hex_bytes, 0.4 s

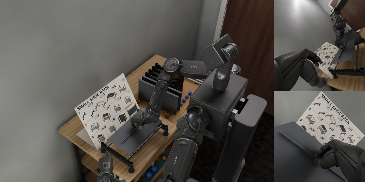R -6 1277 1087, -4 100 -1, -75 -2 66, 0, tips 12 33 104, 20 45 106, 5 46 105, -9 36 47, -18 35 43. L -128 1184 794, -2 80 60, 9 60 -80, 41, tips 7 -5 104, 18 -58 106, 3 -59 105, -8 -34 56, -18 -33 50. Base. Camera 1407, 0 67 74, 100 0 0

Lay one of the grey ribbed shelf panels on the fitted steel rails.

7E8808802800800800FE480080080080080080080080080080080080080080080080D7F78078008008007D1800800800800800800800800800800800800800800800800800800
